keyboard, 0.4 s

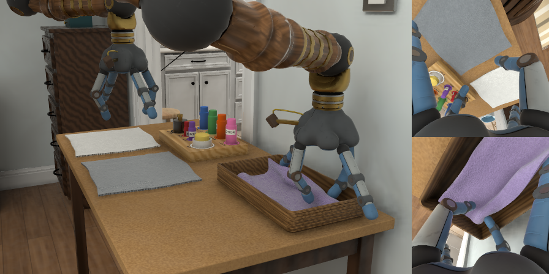R 237 368 878, 0 100 0, 93 0 37, 36, tips 0 -28 179, 146 0 157, 0 28 179, -146 0 157. L -215 266 1208, 0 100 0, -82 0 -58, 95, tips 0 57 179, 146 0 157, 0 -57 179, -144 0 159. Base. Camera 408, 0 27 96, 100 0 0

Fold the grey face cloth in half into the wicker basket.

R> r4 x1
